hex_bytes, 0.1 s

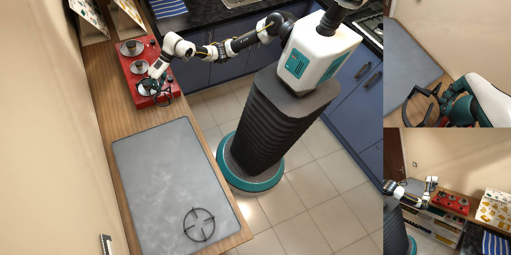R -162 875 708, -7 99 -16, -72 -16 -68, 0, tips 15 41 123, 24 54 126, 6 55 125, -10 42 56, -22 42 51. Base. Camera 1975, 0 87 49, 100 0 0

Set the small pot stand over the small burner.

6F27D77827F17FD855FFF800800800800800800800800800800800800800800800800800800
